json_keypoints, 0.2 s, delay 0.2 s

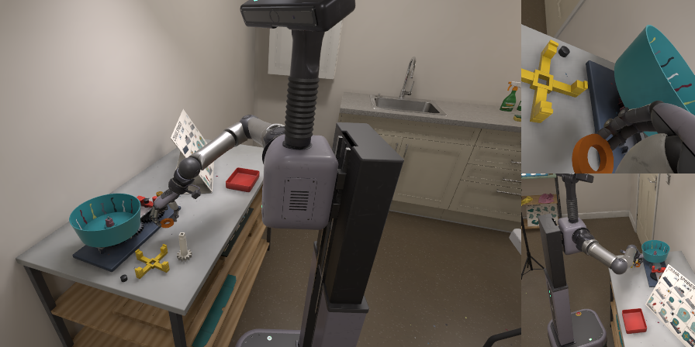R 444 -149 79, -2 1 -100, 90 43 -1, 37, tips 12 14 104, 20 64 105, 5 64 105, -9 36 47. Base. Camera 136 623 688, 0 -88 -47, -100 -1 3
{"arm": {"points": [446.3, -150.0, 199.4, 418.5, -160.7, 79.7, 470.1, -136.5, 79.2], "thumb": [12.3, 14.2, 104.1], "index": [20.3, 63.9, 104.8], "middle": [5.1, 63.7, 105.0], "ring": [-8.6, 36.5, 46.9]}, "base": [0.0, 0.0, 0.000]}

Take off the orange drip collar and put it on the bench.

{"arm": {"points": [445.2, -150.4, 133.2, 424.4, -157.9, 13.5, 462.0, -140.2, 13.0], "thumb": [12.9, 19.2, 103.7], "index": [19.8, 61.4, 104.8], "middle": [5.1, 61.7, 104.5], "ring": [-8.6, 36.0, 47.3]}, "base": [0.0, -0.1, 0.000]}
